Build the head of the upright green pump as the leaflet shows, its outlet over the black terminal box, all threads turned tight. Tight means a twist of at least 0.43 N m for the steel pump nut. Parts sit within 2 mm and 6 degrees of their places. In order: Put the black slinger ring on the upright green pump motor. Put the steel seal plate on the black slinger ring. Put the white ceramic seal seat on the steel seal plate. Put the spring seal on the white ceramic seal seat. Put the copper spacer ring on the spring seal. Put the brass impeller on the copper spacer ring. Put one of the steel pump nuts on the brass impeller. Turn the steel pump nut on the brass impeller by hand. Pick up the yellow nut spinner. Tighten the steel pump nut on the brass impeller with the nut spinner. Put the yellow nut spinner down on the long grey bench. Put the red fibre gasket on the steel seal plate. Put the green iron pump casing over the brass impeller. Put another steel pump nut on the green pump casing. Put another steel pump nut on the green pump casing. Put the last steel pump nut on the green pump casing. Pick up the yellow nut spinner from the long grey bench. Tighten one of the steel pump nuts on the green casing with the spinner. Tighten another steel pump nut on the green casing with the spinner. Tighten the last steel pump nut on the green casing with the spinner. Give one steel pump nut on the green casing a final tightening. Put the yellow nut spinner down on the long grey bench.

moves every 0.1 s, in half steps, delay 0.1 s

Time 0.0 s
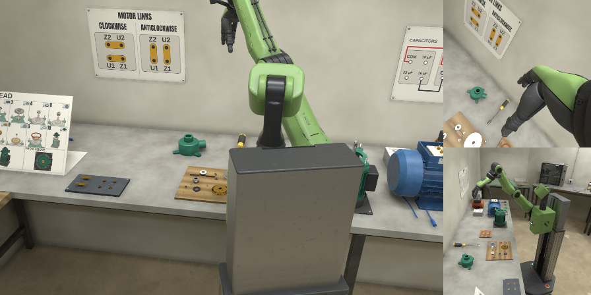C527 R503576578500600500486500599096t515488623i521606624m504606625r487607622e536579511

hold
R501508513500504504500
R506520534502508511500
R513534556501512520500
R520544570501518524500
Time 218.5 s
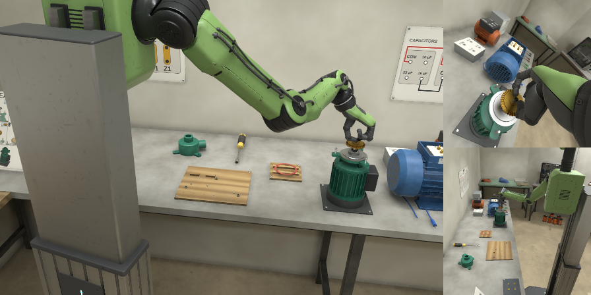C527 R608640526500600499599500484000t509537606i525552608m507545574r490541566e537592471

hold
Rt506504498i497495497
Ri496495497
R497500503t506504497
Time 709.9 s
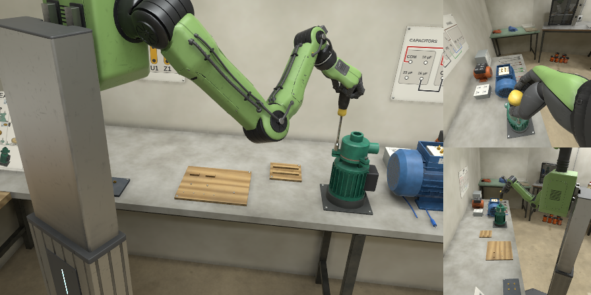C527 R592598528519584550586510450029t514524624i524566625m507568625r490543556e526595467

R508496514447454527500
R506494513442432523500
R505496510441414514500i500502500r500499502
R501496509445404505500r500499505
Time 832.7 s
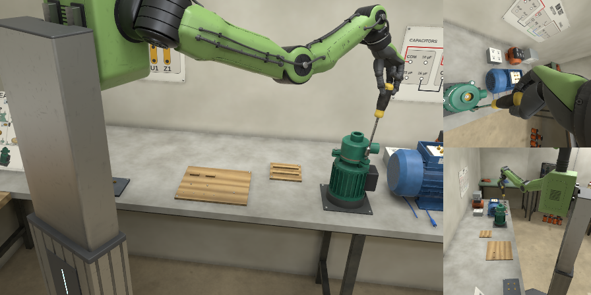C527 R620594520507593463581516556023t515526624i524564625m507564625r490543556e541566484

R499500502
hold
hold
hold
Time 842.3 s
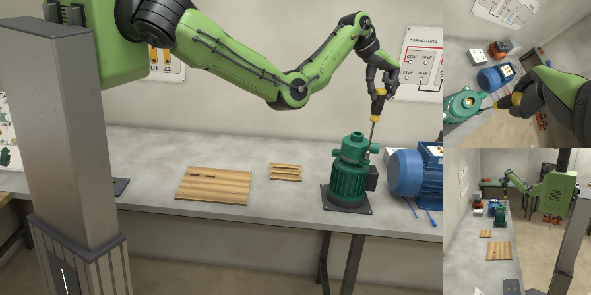C527 R613596514508597476595500531024t515525625i524565626m507564626r490543556e537580473

R497500501489480496500
R497500503487480495500
R497502503489482496500
R497502501493488497500
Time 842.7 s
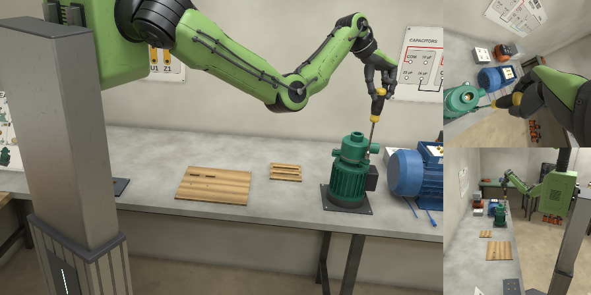C527 R613596514516594469590500544024t516525625i524565626m507564626r490543556e537581472

R498500499t500510497i499494498
hold
hold
R501502498t500511498i499492498m500497499
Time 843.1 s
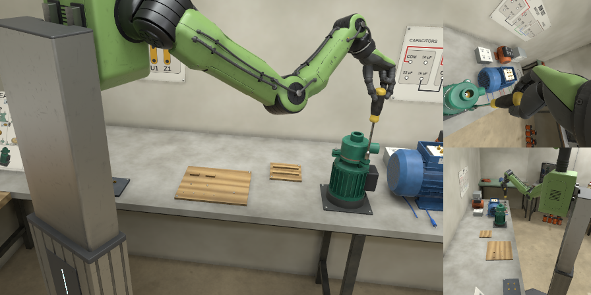C527 R613596514519593467587500549024t516526624i524565625m507564626r490543556e536582472

R499504497t500517496i499490497m499495498
R498506499t500518495i498489497m499494497
Rt501519495i498488497m500493498
R500504500502504501500m500494498
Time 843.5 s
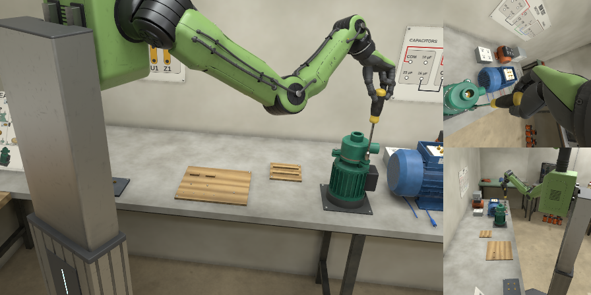C527 R613597514519593467587500549023t515526624i524565625m506563625r490543556e536582471

R501502498504508501500
R501500496507514505500
R502500494512522507500
R502500494521534508500
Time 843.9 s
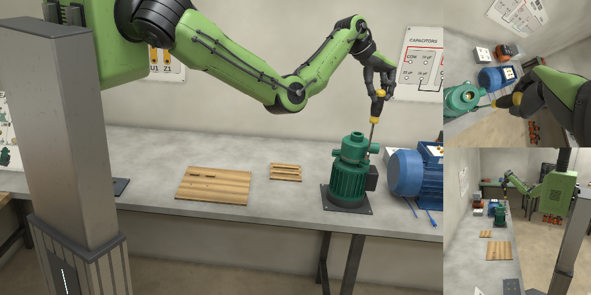C527 R613597514514594470591500542023t515526624i524565626m506563626r490543556e536582472

R503500493525544507500
R501500492528548506500
R501500492528548504500
R500500494529548503500
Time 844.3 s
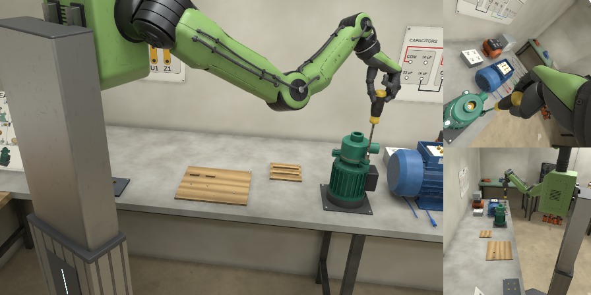C527 R613597513502599486599499512022t514526624i524564626m506563625r490543556e538580472

R498500493530548501500
R498500493529548496500
R496500494531548492500
R495502496534546489500
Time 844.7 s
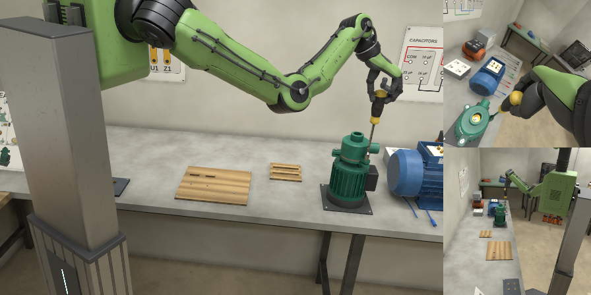C527 R613597512502600507597500478022t513527624i524564626m506563625r490543556e538580470

R495502496535544486500
R495504496537540482500
R495504496538536480500t505518495
R494504498536528479500
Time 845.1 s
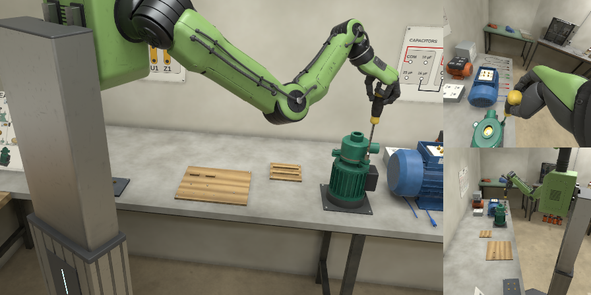C527 R612597512521593531584499446022t513527624i524564626m506563625r490543556e535586462

R494504498529518479500
R496504499518510487500
R499502502
hold
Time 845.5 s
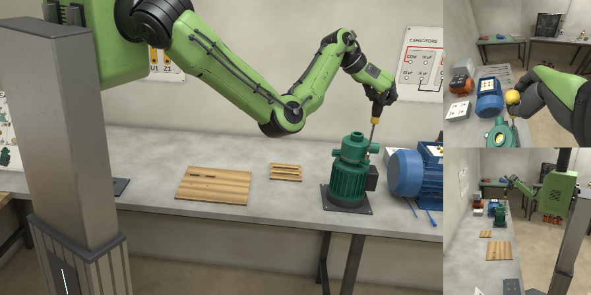C527 R612597512532585541579500439022t514526624i524564626m506563625r490543556e533589456

hold
hold
hold
R501502503499498502500t502510498i499494498m500497499
